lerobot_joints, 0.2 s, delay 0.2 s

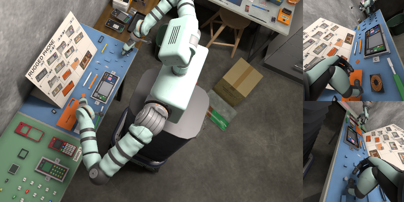R joints 42 80 -81 123 58 -23 12, 320 -234 825, 0 0 -100, 50 87 0, 7, tips 15 26 90, 15 53 92, 5 37 62. L joints 24 65 -45 123 -141 55 173, 374 195 863, -1 0 -100, -65 76 0, 14, tips 14 -21 91, 14 -58 92, 5 -36 62. Torso joints 295. Base. Camera 80 625 2297, -1 -40 -92, -91 -38 17
{"right_j1.pos": 41.6, "right_j2.pos": 80.4, "right_j3.pos": -80.8, "right_j4.pos": 123.3, "right_j5.pos": 58.0, "right_j6.pos": -22.6, "right_j7.pos": 12.0, "right_grip.pos": 8, "right_thumb_x.pos": 14.7, "right_thumb_y.pos": 25.7, "right_thumb_z.pos": 90.2, "right_index_x.pos": 15.2, "right_index_y.pos": 53.1, "right_index_z.pos": 91.7, "right_middle_x.pos": 5.4, "right_middle_y.pos": 36.8, "right_middle_z.pos": 62.2, "left_j1.pos": 24.1, "left_j2.pos": 64.7, "left_j3.pos": -44.5, "left_j4.pos": 123.0, "left_j5.pos": -141.3, "left_j6.pos": 55.4, "left_j7.pos": 172.8, "left_grip.pos": 17, "left_thumb_x.pos": 14.4, "left_thumb_y.pos": -20.6, "left_thumb_z.pos": 90.7, "left_index_x.pos": 14.4, "left_index_y.pos": -57.8, "left_index_z.pos": 91.9, "left_middle_x.pos": 5.3, "left_middle_y.pos": -36.3, "left_middle_z.pos": 62.2, "t1.pos": 294.9, "forward.pos": 0.0, "left.pos": 0.0, "turn_left.pos": 0.0}

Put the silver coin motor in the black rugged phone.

{"right_j1.pos": 43.7, "right_j2.pos": 80.8, "right_j3.pos": -83.1, "right_j4.pos": 122.8, "right_j5.pos": 60.0, "right_j6.pos": -21.6, "right_j7.pos": 9.6, "right_grip.pos": 7, "right_thumb_x.pos": 14.7, "right_thumb_y.pos": 26.2, "right_thumb_z.pos": 90.1, "right_index_x.pos": 14.5, "right_index_y.pos": 52.5, "right_index_z.pos": 91.0, "right_middle_x.pos": 5.4, "right_middle_y.pos": 36.9, "right_middle_z.pos": 62.4, "left_j1.pos": 24.2, "left_j2.pos": 64.8, "left_j3.pos": -44.5, "left_j4.pos": 123.1, "left_j5.pos": -141.3, "left_j6.pos": 55.5, "left_j7.pos": 172.8, "left_grip.pos": 17, "left_thumb_x.pos": 14.5, "left_thumb_y.pos": -20.8, "left_thumb_z.pos": 90.7, "left_index_x.pos": 14.4, "left_index_y.pos": -57.9, "left_index_z.pos": 91.9, "left_middle_x.pos": 5.3, "left_middle_y.pos": -36.5, "left_middle_z.pos": 61.7, "t1.pos": 294.7, "forward.pos": 0.0, "left.pos": 0.0, "turn_left.pos": 0.0}
